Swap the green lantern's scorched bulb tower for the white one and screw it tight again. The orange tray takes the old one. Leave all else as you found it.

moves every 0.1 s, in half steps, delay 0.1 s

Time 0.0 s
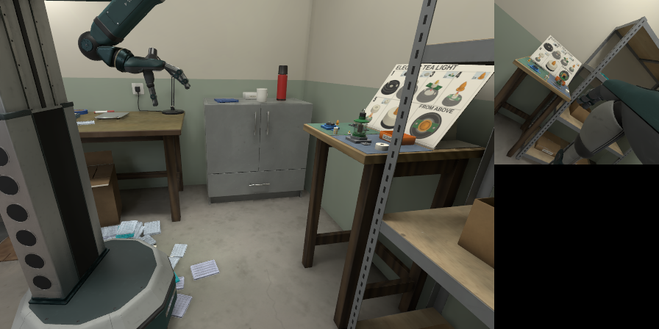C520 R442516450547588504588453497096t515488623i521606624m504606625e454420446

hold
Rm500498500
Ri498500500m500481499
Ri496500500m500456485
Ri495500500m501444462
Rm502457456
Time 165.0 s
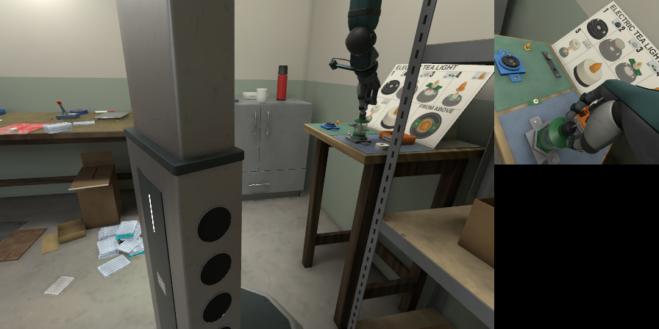C520 R600529464500600500581500559007t502530624i528560626m507545569e568389436

Rt507510499i495490498
Rt509507500i495492498
hold
Rt508505499i496494497
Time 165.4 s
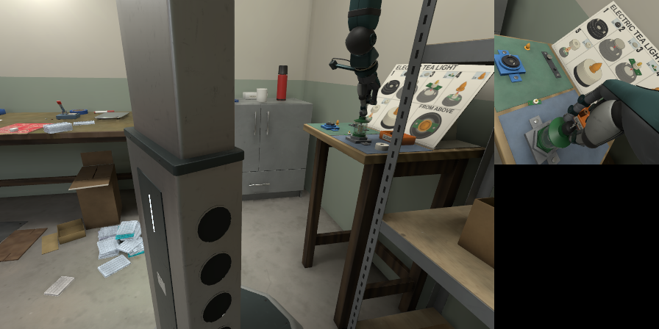C520 R600529464500600500581500559000t504535624i526555626m507545569e568389436

Rt508505498i495494497
Rt509505498i494494497
Rt510506498i494494497
Rt510507498i495493497
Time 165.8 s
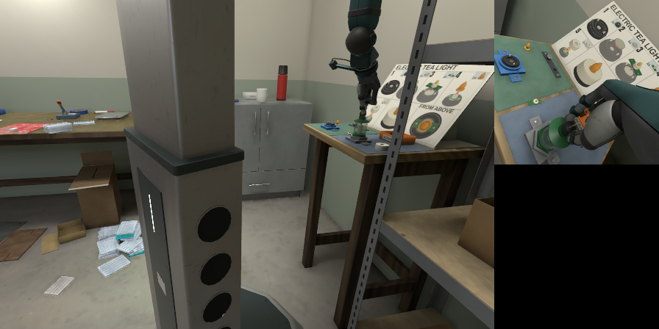C520 R600529464500600500581500559005t508531624i521558626m507545569e568389436

Rt510509497i496493497
hold
Rt504500499i498501500
Rt502498500i499503500
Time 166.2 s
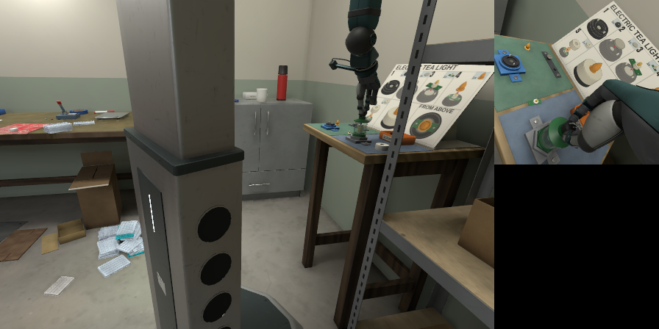C520 R600529464500600500581500559007t515530624i516560626m507545569e568389436

Rt502496500i499504500
Rt499497500i500503500
Rt494498500i506502500
Rt488502500i511498500
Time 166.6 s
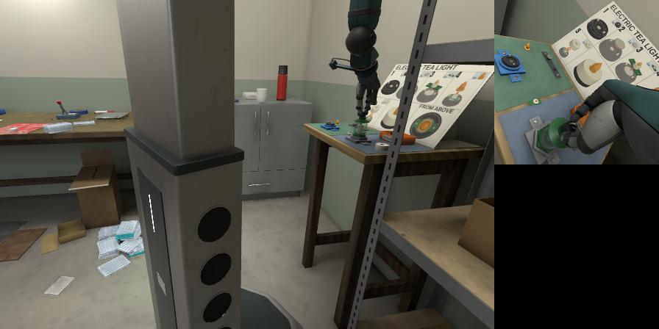C520 R600529464500600500581500559013t516526624i516563626m507545569e568389436

Rt486506500i513495500
Rt491508500i509493500
Rt498509500i502492499
Rt505510499i496490498
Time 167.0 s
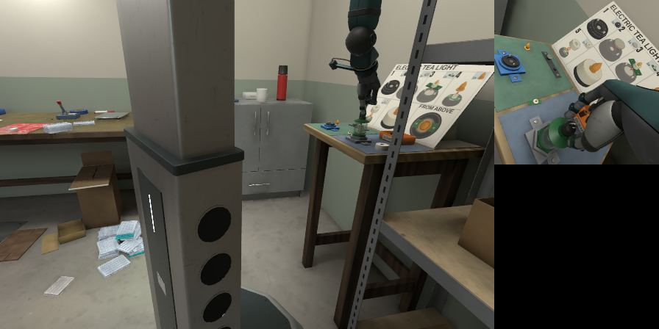C520 R600529464500600500581500559005t502532624i529558626m507545569e568389436

Rt508509499i494490497
Rt508505499i495493498
Rt508504499i496494497
Rt509505499i496494498
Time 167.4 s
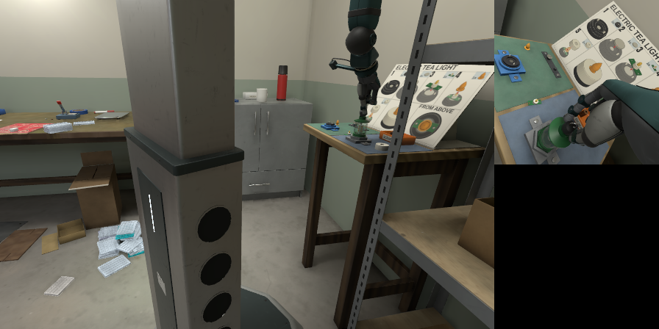C520 R600529464500600500581500559000t504535624i526555626m507545569e568389436

Rt509505498i495494497
Rt510506498i495494497
Rt510507498i494494497
Rt510508498i495493497
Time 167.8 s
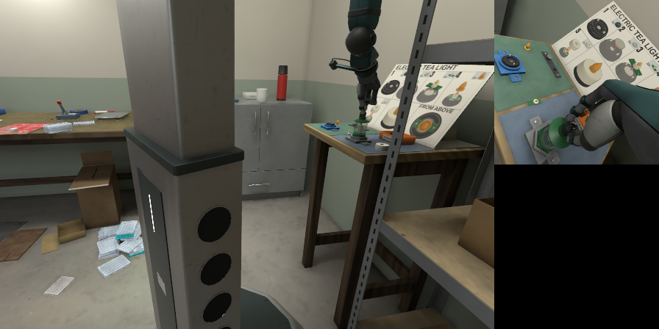C520 R600529464500600500581500559005t509531624i522558626m507545569e568389436

Rt509509497
hold
Rt503499499i499502500
Rt502496500i499505500
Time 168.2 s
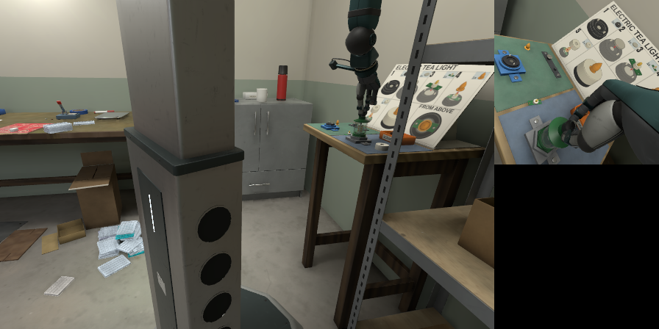C520 R600529464500600500581500559008t516530624i516559626m507545569e568389436

Rt500496500
Rt496498500i503503500
Rt489501500i509499500
Rt486505500i513496500
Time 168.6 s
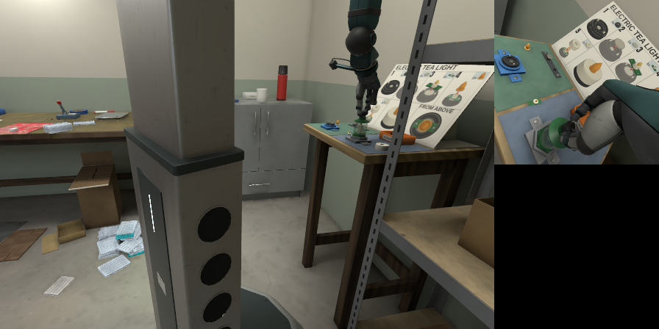C520 R600529464500600500581500559013t512526624i519564626m507545569e568389436

Rt487507500i511494500
Rt495508499i504493499
Rt503509499i498491498
Rt508510499i494489498
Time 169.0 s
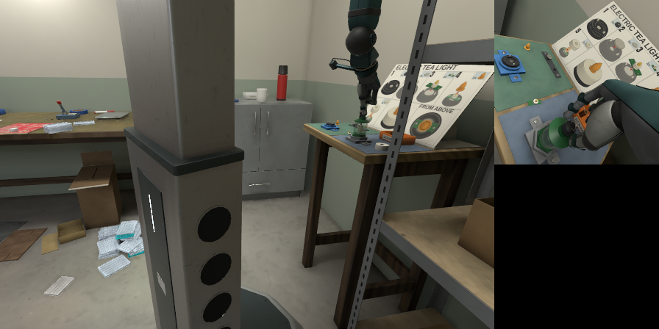C520 R600529464500600500581500559001t502534624i528556625m507545569e568389436

Rt508506500i495493498
Rt508505500
Rt508505499i496494497
Rt509505498i496494497
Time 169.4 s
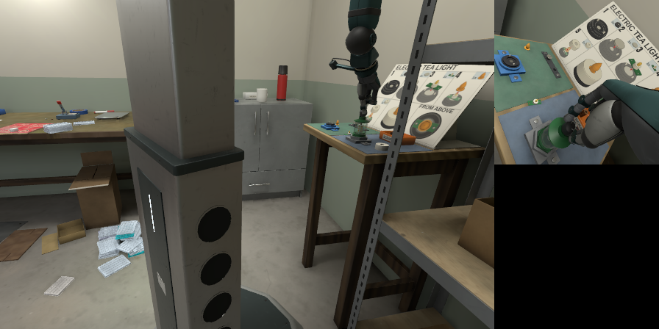C520 R600529464500600500581500559001t504534624i526555626m507545569e568389436

Rt510505498i495494497
Rt510506498i494494497
Rt510507498
Rt510509497i496492497
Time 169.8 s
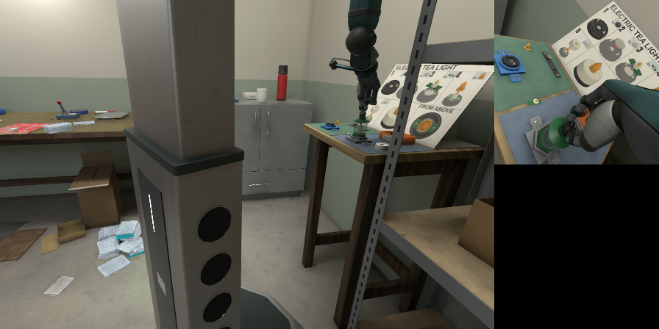C520 R600529464500600500581500559006t509531624i520558626m507545569e568389436

hold
Rt504500500i497501500
Rt502497500i498504500
Rt501496500i499505500
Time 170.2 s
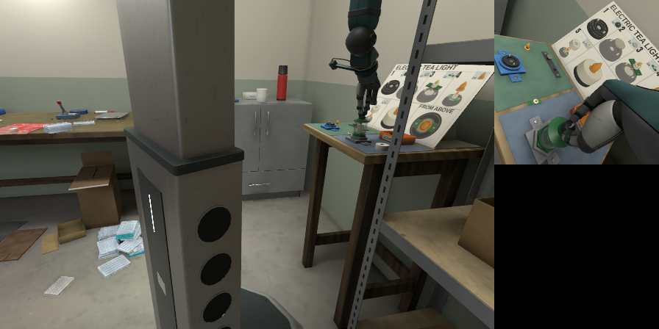C520 R600529464500600500581500559009t515529624i516560626m507545569e568389436

Rt499497500i502503500
Rt492499500i507501500
Rt487503500i512497500
Rt486506500i512494500
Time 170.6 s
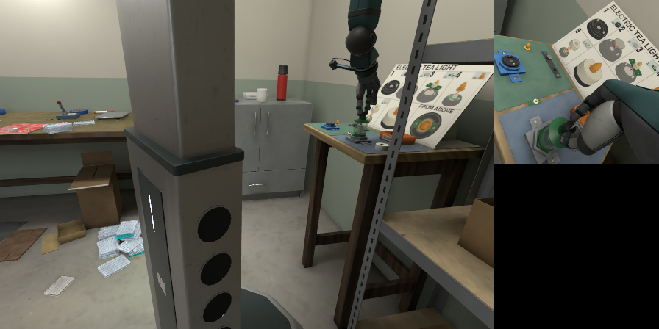C520 R600529464500600500581500559013t512526624i520564626m507545569e568389436

Rt492508500i507493500
Rt500509500i500492499
Rt506510499i495490498
Rt508509498i495490497
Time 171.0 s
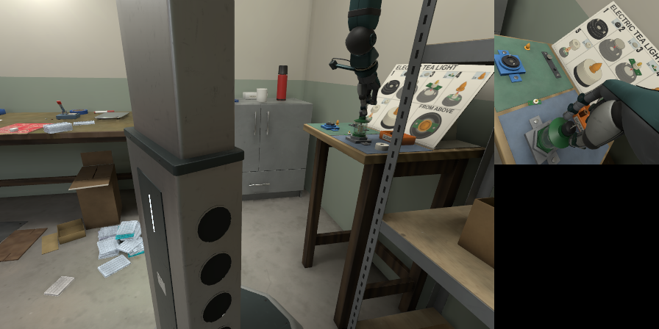C520 R600529464500600500581500559001t502534624i528556626m507545569e568389436

Rt508505499i496494498
Rt508504499
Rt509504499i495494497
Rt509505499i495494497
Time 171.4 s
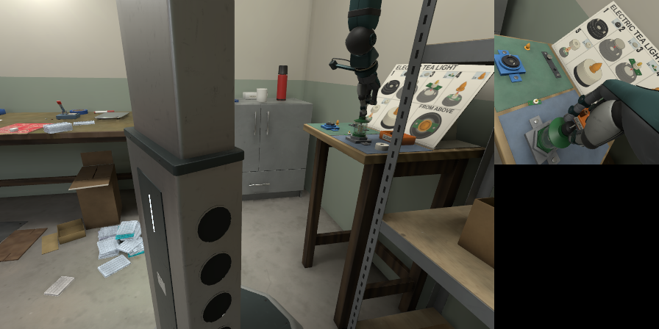C520 R600529464500600500581500559001t505534624i526556626m507545569e568389436

Rt510506498i494494497
Rt510507498i495494497
Rt510508497i495493497
hold
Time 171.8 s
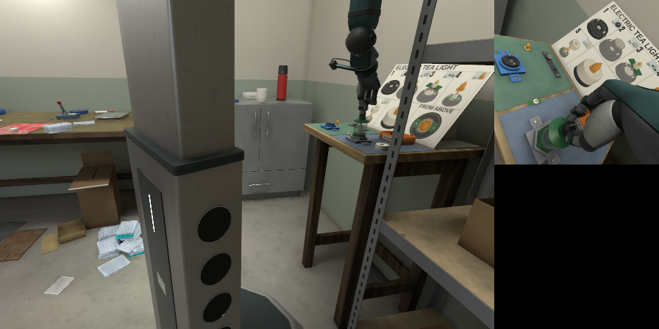C520 R600529464500600500581500559007t512530624i518559626m507545569e568389436

Rt507510497
Rt503499500i499502500
Rt501496500i499505500
Rt499496500
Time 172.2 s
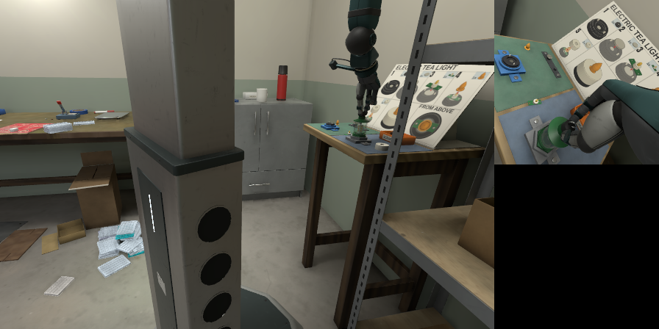C520 R600529464500600500581500559010t516528624i515561626m507545569e568389436

Rt494498500i504503500
Rt489502500i510499500
Rt486505500i513495500
Rt489507500i510493500
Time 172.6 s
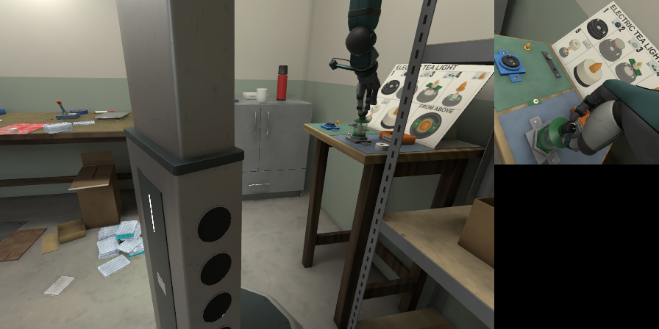C520 R600529464500600500581500559011t506528624i524562626m507545569e568389436

Rt497508499i504492499
Rt504509499i497491498
Rt508510499i494490498
Rt508506500i495493499
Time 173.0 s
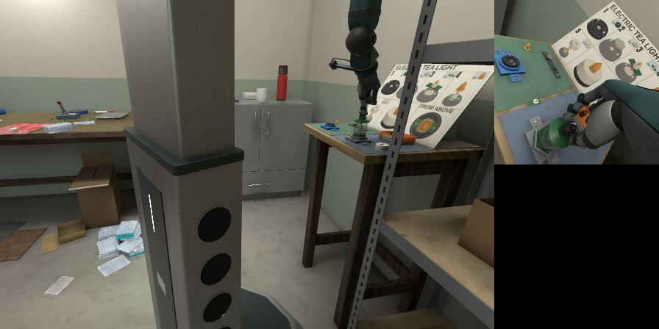C520 R600529464500600500581500559000t503535624i528555625m507545569e568389436

Ri496494498
Rt508505499i496494497
Rt509505498i495494496
Rt510506498i495494497
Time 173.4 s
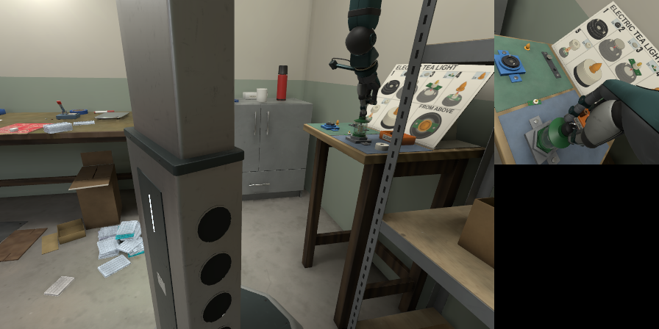C520 R600529464500600500581500559003t505533624i524557626m507545569e568389436

Rt511507498i495494497
Rt510508497i495493497
Rt509509497
Rt508509497
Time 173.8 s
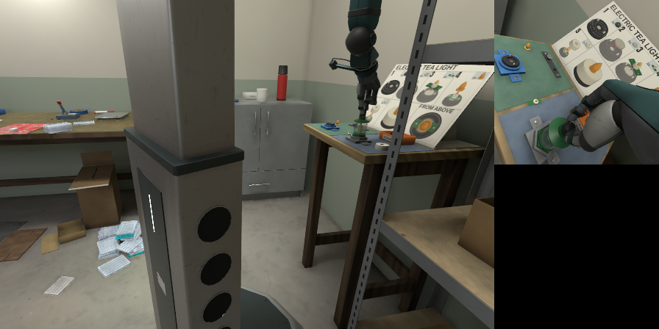C520 R600529464500600500581500559007t512530624i518559626m507545569e568389436

Rt504500500i499501500
Rt502496500i499504500
Rt501496500i499504500
Rt497497500i502503500
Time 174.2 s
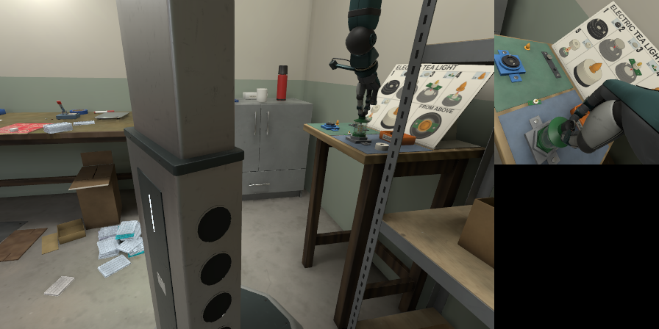C520 R600529464500600500581500559011t516528624i516562626m507545569e568389436

Rt491500500i508500500
Rt486504500i512496500
Rt487507500i512494500
Rt494508499i506493499
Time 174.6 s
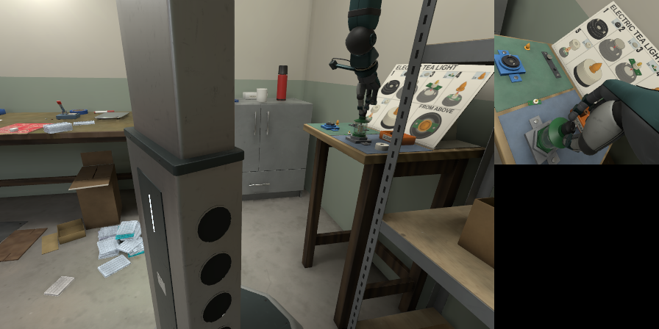C520 R600529464500600500581500559009t503529624i527561626m507545569e568389436

Rt501509499i499492498
Rt507510499i495490498
Rt509506500i495492499
hold
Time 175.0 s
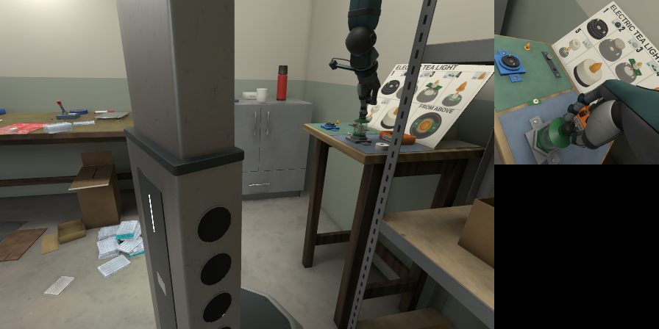C520 R600529464500600500581500559000t504535624i527555626m507545569e568389436

Rt508505499i496494497
Rt508505499i495494497
Rt509505498i494495497
Rt510506498i494494497
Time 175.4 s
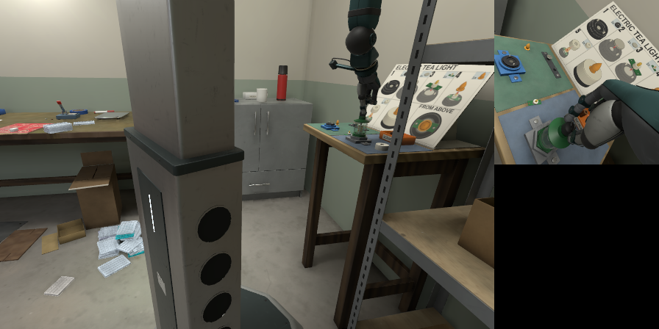C520 R600529464500600500581500559003t505533624i524556626m507545569e568389436

Rt511507498i495493497
Rt510509497i496492497
Rt509510497i498492497
Rt505501500i498501500
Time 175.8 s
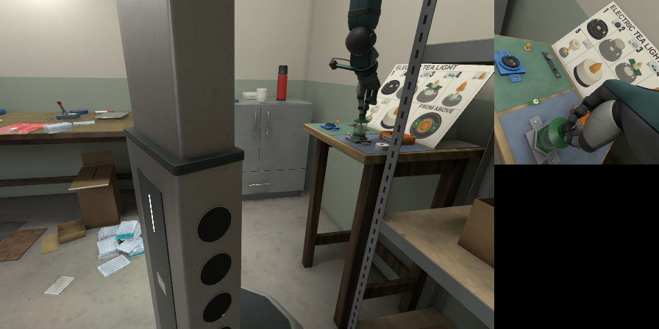C520 R600529464500600500581500559007t513530624i517559626m507545569e568389436

Rt503498500i499503500
Rt502496500i499505500
Rt500496499i501503499
Rt494498500i506502500
